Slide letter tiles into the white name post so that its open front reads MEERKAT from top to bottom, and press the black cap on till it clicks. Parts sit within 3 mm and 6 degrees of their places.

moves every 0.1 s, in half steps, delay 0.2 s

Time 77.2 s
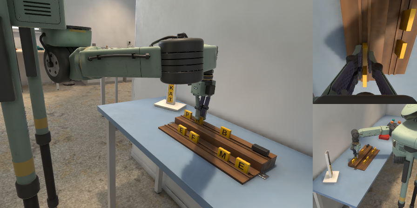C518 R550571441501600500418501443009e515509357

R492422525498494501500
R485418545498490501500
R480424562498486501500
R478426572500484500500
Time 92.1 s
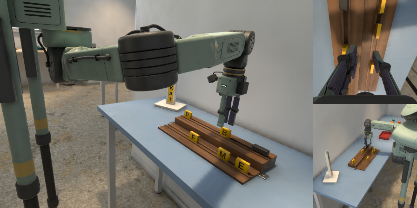C518 R563561395500600500422500437032e497509334

R524538419499508498500
R520532432499506498500
R515522452
R511514468500502500500
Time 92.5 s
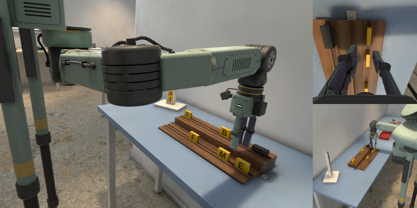C518 R568570378500600500419500442032e492514330

R506506485
hold
R500500500
hold
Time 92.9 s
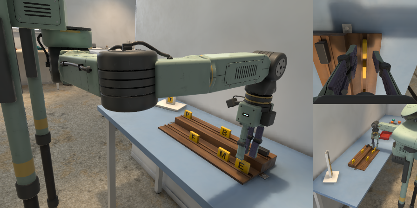C518 R569572374500600501418500443032e491515329

R500502500499500498495
R500514500
R498526501
R498530501
R500528500500502500473
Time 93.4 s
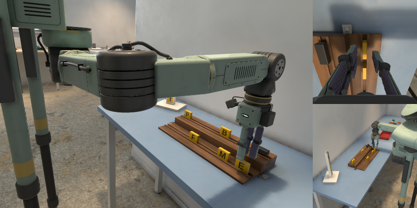C518 R569574374501600500418500443028e491516329

R500518500
R500508500
R500502500
hold
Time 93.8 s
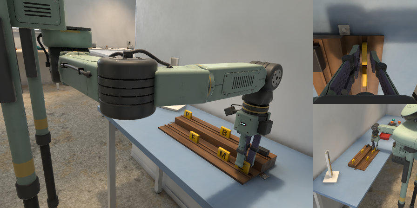C518 R569579374500600500418500443013e491518329

hold
R500498500
R500484500
R498464504
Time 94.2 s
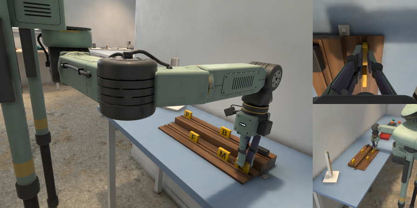C518 R569579374501600500418500443009e491518329

R495440519500498500500
R489428537498496501500
R482432563500492503500
R475444584501490502500
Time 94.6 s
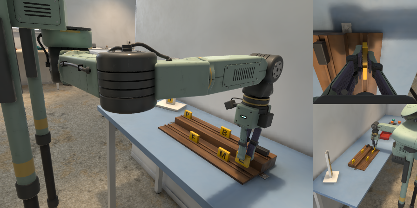C518 R569569376501600500418501443009e491512330

R473452594500492500500
R471454595500492500500
R470452593501490502500
R470452593501490502500
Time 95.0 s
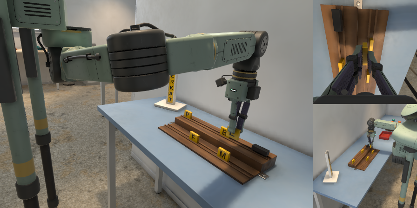C518 R562556397500600499422500437009e497506335

R471452595500490500500
R472452597500490500500
R473454594501490502500
R472454592501490502500
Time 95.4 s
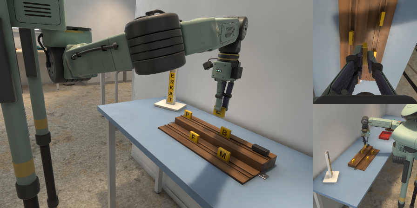C518 R557547414501600499427500432009e504499345

R470452593500490500500
R470454593500492500500
R471452595503492500500
R473454594501490502500
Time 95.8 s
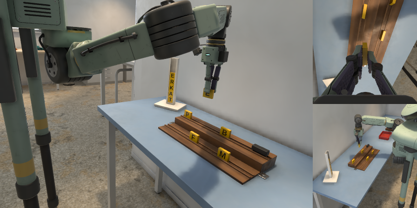C518 R551537434500600499432500427009e511492358

R473454594500490500500
R471452595502490499500
R470452593502490499500
R471452592500490500500
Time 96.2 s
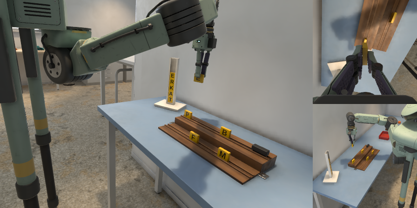C518 R545527455500600499437499422009e516486375

R473454594500492500500
R471456592502492499500
R470458593502490499500
R471464595502492499500
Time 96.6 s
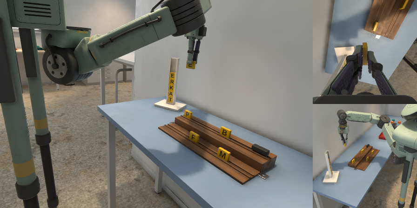C518 R539516475500600499442499418009e517480394

R471474598500494500500
R469480602500496500500
R469490599502496499500
R473498591
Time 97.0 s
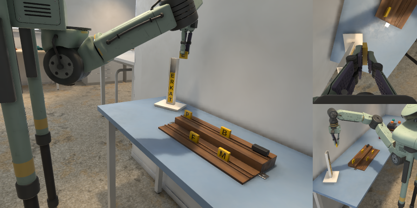C518 R532509496499600499447499415009e514478416

R480504570
R486506547
R493504526
R497502515
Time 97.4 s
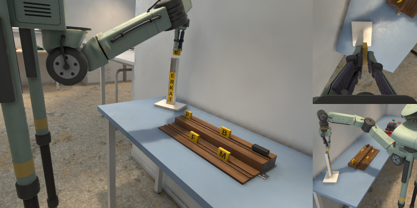C518 R527509514500600499448499414009e510478431

hold
hold
hold
hold
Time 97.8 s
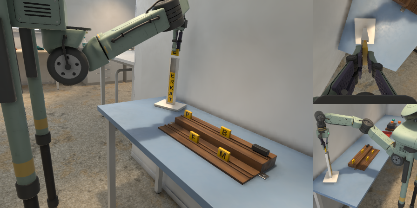C518 R526509517500600500448500414009e510479433

R500510500
R500520500
R500526500
R500526500
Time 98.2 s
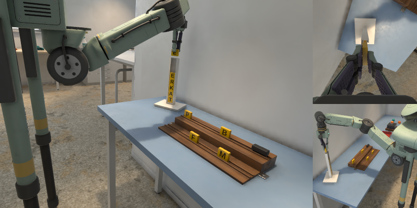C518 R526512517500600500448500414009e510479433

R500524500
R500520500500500500523
R500512500
hold
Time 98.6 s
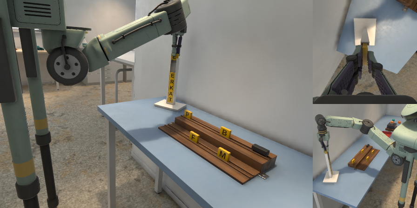C518 R526516517500600500448500414009e512482431

hold
hold
hold
hold
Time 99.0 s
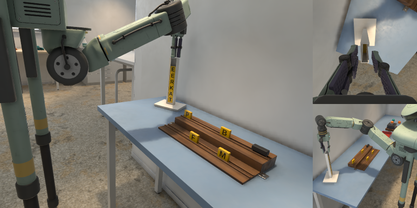C518 R526517517500600500448500414032e512482431

hold
R500484497
R503470487
R510472458
R521488427500502500500
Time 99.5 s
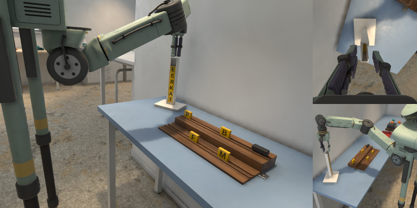C518 R526514516500600500448500414032e512480431

R526508407500504500500
R526522402500504500500
R525536403498506501500
R526546405498510501500
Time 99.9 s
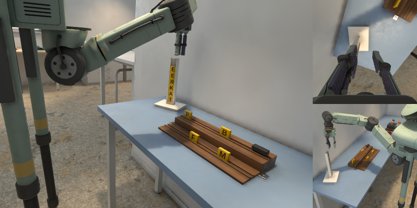C518 R531514498501600501447501415032e516480412

R526548405498510501500
R524550406498510501500
R524548409498510501500
R525548410498510501500
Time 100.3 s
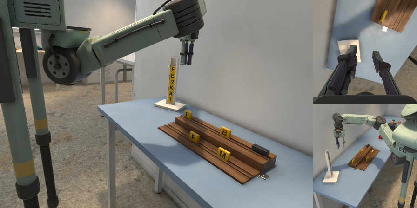C518 R536524477501600500441501419032e519484391

R524548409498510501500
R524550406500510500500
R524548406500510500500
R524546409498508501500
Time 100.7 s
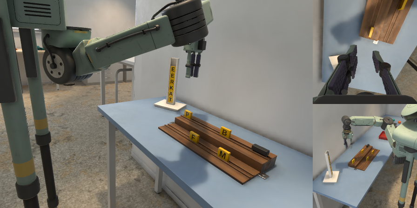C518 R541535457501600500435501424032e517491372

R524548409498508501500
R524548409500510500500e468524428
R524548409500510500500
R524548409500510500500
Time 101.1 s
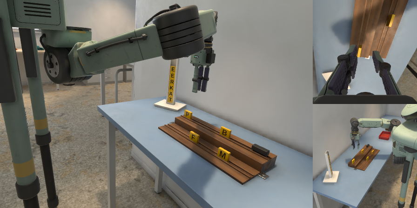C518 R547545437500600500430500429032e511497355

R524548409498510501500
R524548409498510501500
R524548409500510500500
R524548409499510498500
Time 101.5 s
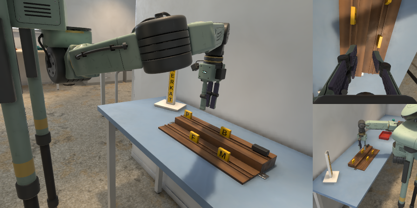C518 R552556418500600500425500434032e503503342

R524548409499510498500
R524546412500508500500
R521542421500508500500
R517534435500506500500
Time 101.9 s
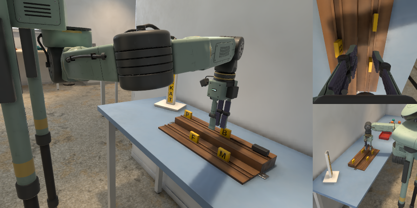C518 R557566398500600500420500440032e495509333

R512522457499504498500
R506514472497504500500
R503506487
hold
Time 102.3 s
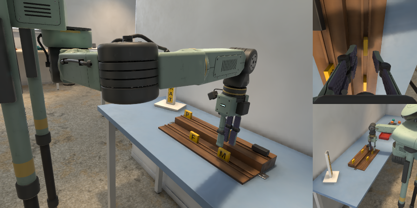C518 R560572388500600500418500443032e491512329

hold
hold
R501514502500500500495
R503528500
R502532499
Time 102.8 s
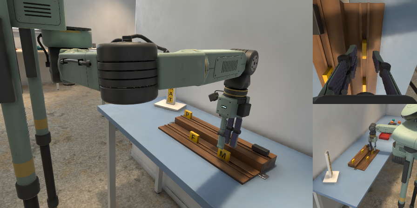C518 R560572387500600500418500443032e491513329

R502528499500500500472
R500518500
hold
R500502500
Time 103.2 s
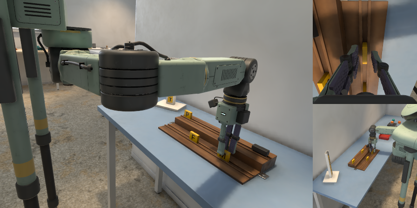C518 R560578387500600500418499443021e491516329

hold
hold
R500498500
R500484500
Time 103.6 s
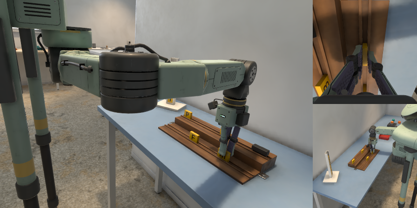C518 R560579387500600500418500443009e491516329

R500464503
R495440517500498500500
R490426536500496500500
R483430562500492500500
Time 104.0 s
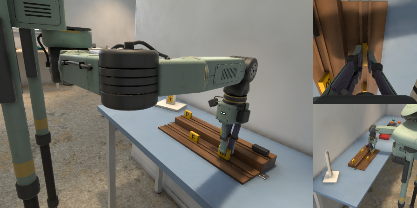C518 R560574388500600500418500443009e491512330

R477440580500490500500
R476446591500490500500
R476448591501490502500
R476448591501490502500
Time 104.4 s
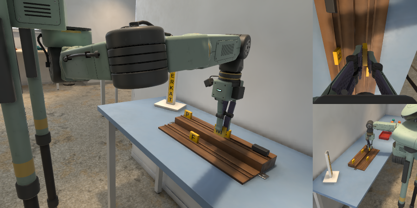C518 R556559402501600500421500438009e497504336

R476448591501490502500
R477448590500490500500
R476448591500490500500
R476450591500490500500
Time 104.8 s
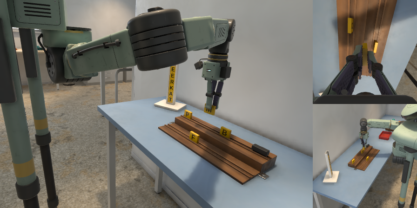C518 R551548421500600500426500432009e505497347

R474448593500490500500
R476448591501490502500
R477448590503490500500
R477448590502490499500
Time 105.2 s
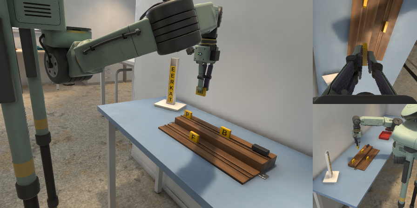C518 R546537441500600499432499427009e512490361

R476450588500490500500
R475450590500490500500
R476450591500490500500
R476448591502490499500
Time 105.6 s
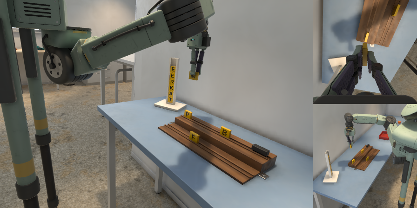C518 R541525461499600500437499422009e516484379

R476450591502488499500
R476454594502490499500
R476460594500492500500
R474470598500494500500
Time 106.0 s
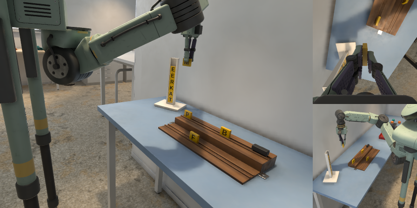C518 R536514480500600500444500417009e516479399

R472478602502494499500
R475490597
R476498591
R481504569
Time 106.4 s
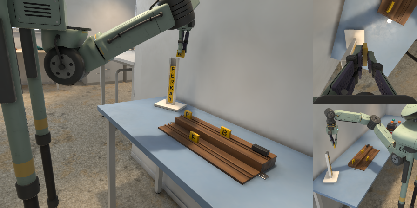C518 R530508502499600500448499415009e513477421

R488504548
R494504525
R497502513
R499502506
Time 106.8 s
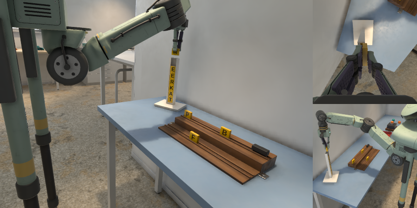C518 R526509516500600500448500415009e510478432

hold
R500500500
hold
hold
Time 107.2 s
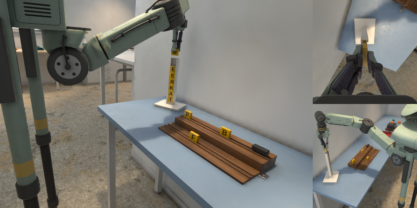C518 R526509516500600500448500415009e510478433

hold
R501510502
R503520500500498500500
R503526500
R500526500
R500526500
R500522500500500500523
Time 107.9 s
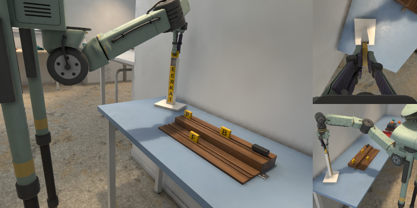C518 R526514516500600500449500414009e511480432

R500512500
hold
hold
hold
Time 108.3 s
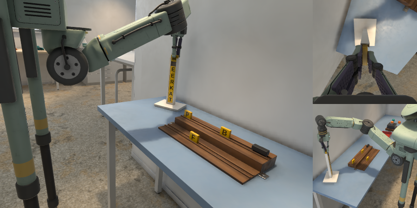C518 R526517516500600500448500414016e512482431

hold
hold
hold
R502482496500500500508
R506468488
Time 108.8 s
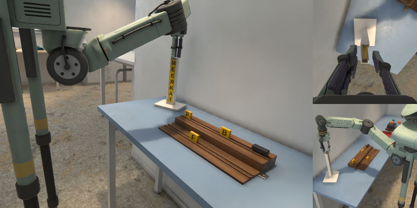C518 R526517516500600500449500414032e512482431

R519472459
R536490427500502500500
R547508406500504500500
R546522401498506501500
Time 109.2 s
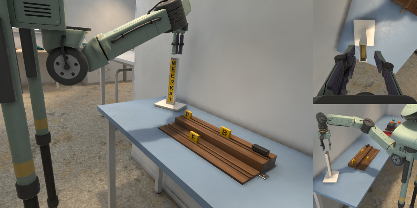C518 R529512511500600500448500414040e513479424

R544536405498506501500
R543542409498508501500
R546544407498510501500e509516408
R544544408500510500500
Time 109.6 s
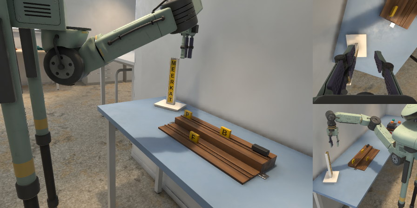C518 R539517490500600500445501417040e518482403

R544544408500510500500
R543544409498510501500
R544546405498510501500
R544544405500510500500
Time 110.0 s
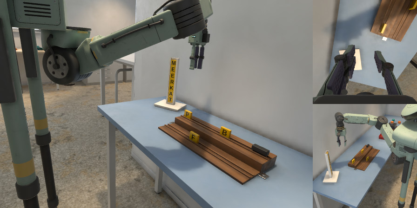C518 R548527470500600501439501421040e518486385

R544544408500510500500
R544544408498510501500
R544544408498510501500
R544544408499508498500
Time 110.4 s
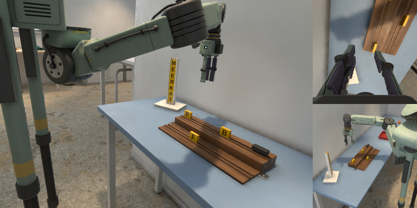C518 R558537450500600501433500426040e516492369

R544544408499508498500
R543544409500510500500
R544544411500510500500
R544544408500510500500
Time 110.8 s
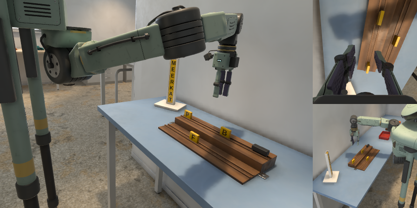C518 R568547428500600500427500431040e512498357

R544544408499510498500
R544544405499510498500
R544544408499510498500
R543544409500510500500
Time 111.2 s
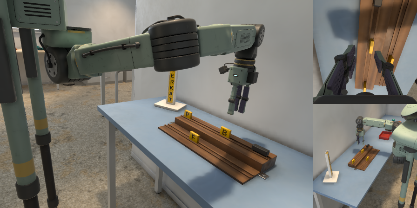C518 R577556410500600500423500436040e509504350

R537540419500508500500
R531530437499506498500
R524522453499506498500
R515514470
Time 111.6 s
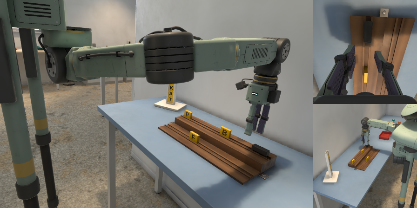C518 R585565392499600501419500441040e507509346

R507506487
R502502496
hold
hold
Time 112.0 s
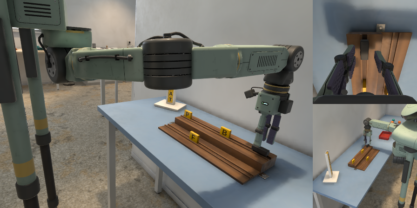C518 R588567386500600500418500443040e507510346

R500512500500500500496
R501524502
R501530502
R501528502500500500464
